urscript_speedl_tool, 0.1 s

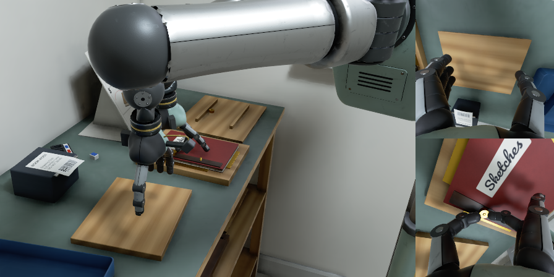R -62 614 1094, 15 99 4, 94 -16 31, 11, tips 0 -16 129, 23 89 140, 0 12 131, -23 87 141. L -95 544 820, 3 99 13, -22 14 -97, 118, tips 0 69 145, 23 -67 147, 0 -67 147, -23 -67 147. Base. Camera 654, 2 46 89, 100 -5 0

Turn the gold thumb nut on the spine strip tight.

speedl(in_tool([0.003, -0.003, -0.001, 0.00, 0.01, -0.08]), a=5) # right
rq_move(230) # right
set_thumb([0.000, -0.015, 0.005]) # right
set_index([0.000, -0.008, 0.010]) # right
set_middle([0.000, 0.025, 0.010]) # right
set_ring([0.000, 0.000, 0.000]) # right
speedl(in_tool([0.000, 0.000, 0.000, 0.00, 0.00, 0.00]), a=5) # left
rq_move(16) # left
set_thumb([0.000, 0.000, 0.000]) # left
set_index([0.000, 0.000, 0.000]) # left
set_middle([0.000, 0.000, 0.000]) # left
set_ring([0.000, 0.000, 0.000]) # left
set_base([0.000, 0.000, 0.00])
